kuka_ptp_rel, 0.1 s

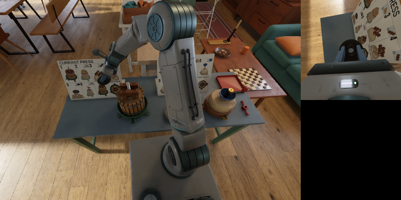R joints -8 34 23 102 35 31 95, 546 345 280, 9 58 -81, 99 -15 0, 36. Torso joints 540. Base. Head -8 57. Camera -7 140 819, 54 -8 -84, -15 -99 0

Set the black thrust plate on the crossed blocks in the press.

PTP_REL {A1 2.23, A2 -1.86, A3 0.05, A4 0.63, A5 0.04, A6 2.70, A7 -1.54}
GRIP(0.5)
